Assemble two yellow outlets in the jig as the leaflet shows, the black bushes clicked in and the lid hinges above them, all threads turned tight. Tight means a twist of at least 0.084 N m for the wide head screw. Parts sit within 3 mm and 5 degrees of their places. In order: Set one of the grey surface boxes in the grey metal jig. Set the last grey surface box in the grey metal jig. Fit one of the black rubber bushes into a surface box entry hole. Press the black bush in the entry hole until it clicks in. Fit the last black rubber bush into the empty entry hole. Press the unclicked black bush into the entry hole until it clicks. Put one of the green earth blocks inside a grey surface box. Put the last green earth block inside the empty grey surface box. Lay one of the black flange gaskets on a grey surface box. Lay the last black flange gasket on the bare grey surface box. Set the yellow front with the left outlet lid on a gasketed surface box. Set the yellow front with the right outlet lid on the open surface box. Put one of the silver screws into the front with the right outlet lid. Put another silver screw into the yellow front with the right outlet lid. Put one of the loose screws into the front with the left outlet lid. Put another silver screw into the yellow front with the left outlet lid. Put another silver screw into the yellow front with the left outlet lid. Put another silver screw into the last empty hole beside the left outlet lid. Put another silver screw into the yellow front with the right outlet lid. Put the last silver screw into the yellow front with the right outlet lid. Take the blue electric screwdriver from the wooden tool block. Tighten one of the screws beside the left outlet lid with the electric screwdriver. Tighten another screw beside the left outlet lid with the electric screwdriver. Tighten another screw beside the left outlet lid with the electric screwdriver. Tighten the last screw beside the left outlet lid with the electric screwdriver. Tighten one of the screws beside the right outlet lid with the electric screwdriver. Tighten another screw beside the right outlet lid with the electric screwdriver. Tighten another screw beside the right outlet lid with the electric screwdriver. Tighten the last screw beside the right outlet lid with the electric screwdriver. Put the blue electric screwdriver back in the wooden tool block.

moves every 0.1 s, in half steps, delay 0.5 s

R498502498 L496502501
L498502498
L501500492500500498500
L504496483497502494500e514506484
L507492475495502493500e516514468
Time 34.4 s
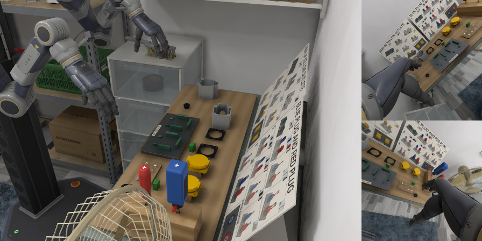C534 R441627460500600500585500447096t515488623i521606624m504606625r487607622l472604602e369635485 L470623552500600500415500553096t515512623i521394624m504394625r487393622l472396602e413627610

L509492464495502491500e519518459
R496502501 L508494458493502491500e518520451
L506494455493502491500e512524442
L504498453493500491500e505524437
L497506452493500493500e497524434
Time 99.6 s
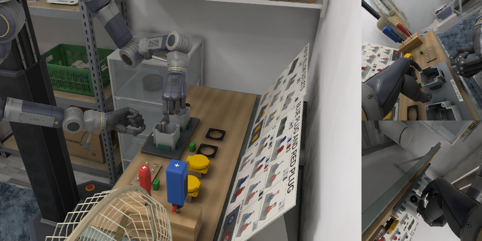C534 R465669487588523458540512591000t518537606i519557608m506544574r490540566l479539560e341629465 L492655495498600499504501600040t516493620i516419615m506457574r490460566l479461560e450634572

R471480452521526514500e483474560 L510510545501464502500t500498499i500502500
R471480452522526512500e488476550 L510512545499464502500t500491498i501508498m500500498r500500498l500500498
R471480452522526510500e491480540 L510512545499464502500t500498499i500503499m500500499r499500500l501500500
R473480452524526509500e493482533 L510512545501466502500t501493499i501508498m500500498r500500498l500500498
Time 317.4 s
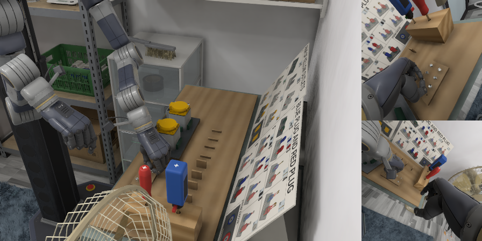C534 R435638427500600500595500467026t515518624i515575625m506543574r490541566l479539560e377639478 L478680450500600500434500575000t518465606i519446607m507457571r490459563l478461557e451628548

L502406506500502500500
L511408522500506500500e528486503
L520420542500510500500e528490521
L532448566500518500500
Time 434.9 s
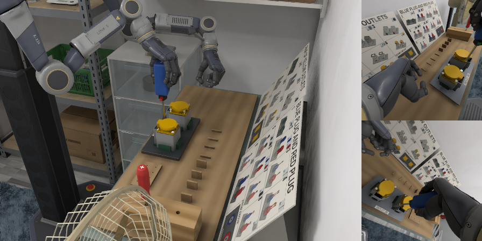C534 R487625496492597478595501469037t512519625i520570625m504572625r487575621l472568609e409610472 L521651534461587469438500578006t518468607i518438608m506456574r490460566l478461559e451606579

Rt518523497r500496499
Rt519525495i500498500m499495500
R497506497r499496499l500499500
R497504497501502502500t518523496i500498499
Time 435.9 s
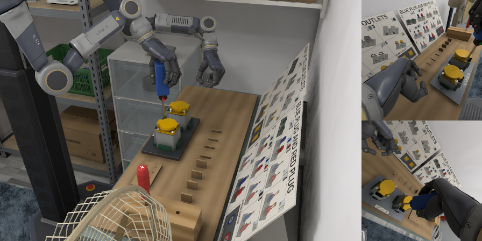C534 R486625496493597478597501475039t509517624i521569625m505574625r486576621l472568609e407611471 L521651534461587469438500578006t518468607i518438608m506456574r490460566l478461559e451606579

R496494499499470498500t506529491
R496492499501468497500t503526492m500490497
R495492497501470497500t501524494i500485497r501497500
R493494498499474498500t498521495i501486497m500492498r501498500
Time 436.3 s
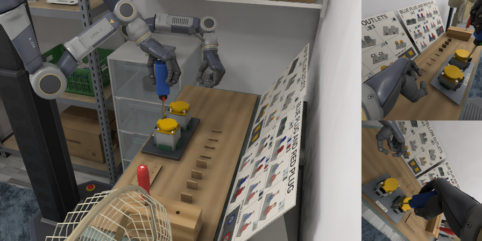C534 R486625496498597477600501497038t517520625i520572625m504574626r486575621l472567609e402612469 L521651534461587469438500578006t518468607i518438608m506456574r490460566l478461559e451606579

R494498500499482498500t496519496i501487497
R496500499500490500500t495516496i500488497m500493498
Rt495515497i500490498m500494498
Rt495514497
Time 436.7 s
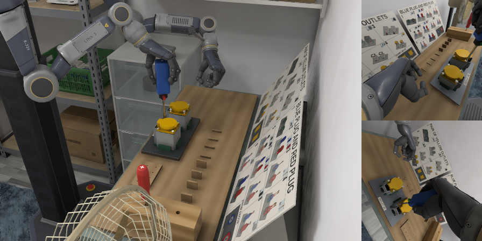C534 R485624496504597478597501522036t523522624i519573626m504574625r487572620l472567609e398613468 L521651534461587469438500578006t518468607i518438608m506456574r490460566l478461559e450606579

Rt495515496
Rt495517496i500490498
Rt496518496m500493498
Rt496522495i500488498m500492498
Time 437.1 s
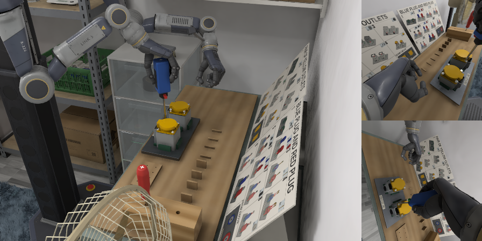C534 R485623495507597478594501534037t521521625i520573626m504574626r487572621l472567609e397613468 L521651534461587469438500578006t518468607i518438608m506456574r490460566l478461559e450606579

R498498501t497524494i500487497
R498486501
R498474501t497522494i500489497
R502474508500510500500t497521495
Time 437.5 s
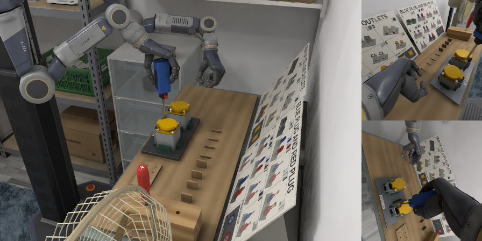C534 R485623495507597478594501534038t518520625i520572626m504574626r487573621l472567609e397613468 L521651534461587469438500578006t518468607i518438608m506456574r490460566l478461559e450606579

R505480517500522500500t497520496i500490498
R510488524500528500500t497520495
R511494528500532500500t497521495
R511496528500534500500
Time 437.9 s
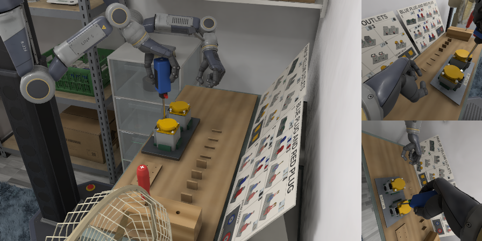C534 R485621496507597478594501534038t517520625i520572626m504574626r487574621l472567609e399613468 L521651534461587469438500578006t518468607i518438608m506456574r490460566l478461559e450606579

R511496528499534498500t498520495m500492498
R510496526499534498500
R510496526500532500500t498519496i500491498m500493498
R510496526500532500500
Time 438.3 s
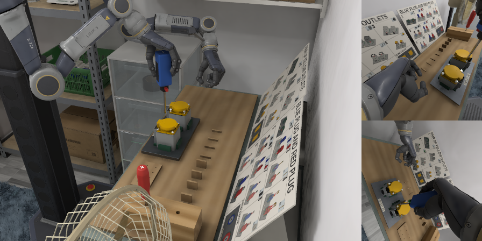C534 R487618500503597477598501517038t515520625i520572626m504574626r487574621l472567609e407611470 L521651534461587469438500578006t518468607i518438608m506456574r490460566l478461559e450606579

R510496526500532500500t498518496
R506504519500524500500i500492498
R501510510500514500500
R499510504499508498500
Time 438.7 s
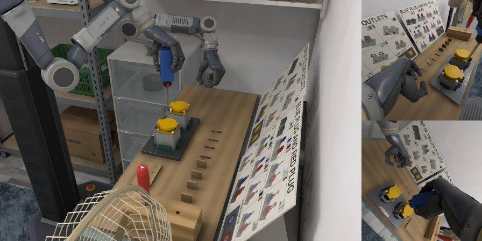C534 R490617507496597477599501488038t515520625i520572626m504574626r487574621l472567609e416607475 L521651534461587469438500578006t518468607i518438608m506456574r490460566l478461559e450606579

Rt498520496i500491498m500492498
R498502501500500500500
Rt498520495
hold
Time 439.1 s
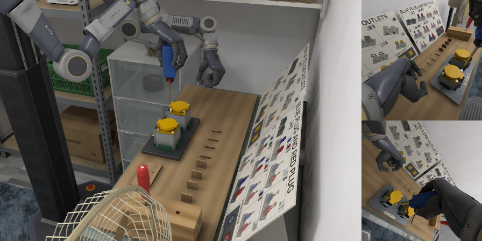C534 R492618511492597478596501471038t515520625i520572626m504574626r487574621l472567609e421604480 L521651534461587469438500578006t518468607i518438608m506456574r490460566l478461559e450606579

hold
Rt497519495
hold
Rt498521495i500490498
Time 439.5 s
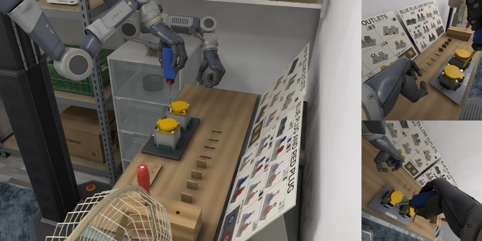C534 R492619512492597478595501469038t515520625i520572625m504574626r487574621l472567609e421603480 L521651534461587469438500578006t518468607i518438608m506456574r490460566l478461559e450606579

Rt499523495
Rt499524494i500489497m500491497
Rt499523494
Ri500490498
hold
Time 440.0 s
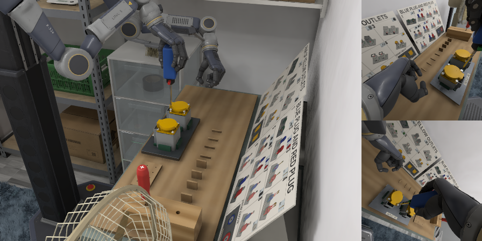C534 R492619512492597478595501469038t514520625i520571625m504574626r487575621l472567609e421603480 L521651534461587469438500578006t518468607i518438608m506456574r490460566l478461559e450606579

hold
R495506497502500499500
R491512499503500497500
R493512498
R496510499
R496510499t499522495
R496510499
R497508499
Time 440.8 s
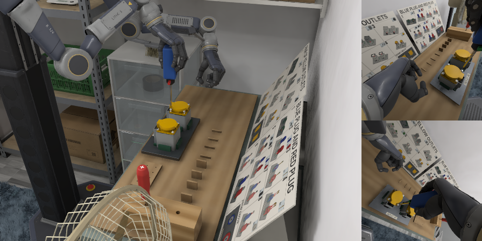C534 R492620512492598479595501469038t514520624i520571625m504574625r487575621l472567609e420604480 L521651534461587469438500578006t518468607i518438608m506456574r490460566l478461559e450606579

R497508499
R497512499t499521495m500492498
R496514499i500491498
R495514497
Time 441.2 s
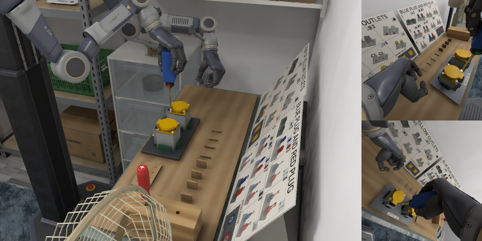C534 R492622512493598480595500469038t514520625i520571625m504574625r487575621l472567609e419605479 L521651534461587469438500578006t518468607i518438608m506456574r490460566l478461559e450606579

Rr502496500
R497514497
Rt500523495i500490498
R495514497
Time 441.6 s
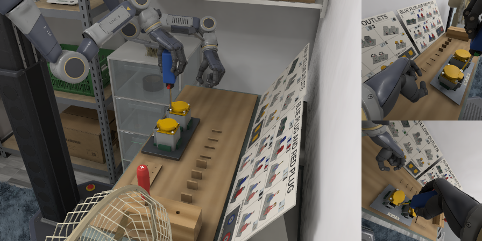C534 R492623512494598480595499469038t514520624i520571625m504574625r487575621l472567609e418605479 L521650534461587469438500578006t518468607i518438608m506456574r490460566l478461559e450606579

hold
R495516497t501524495
Rr501496499
hold
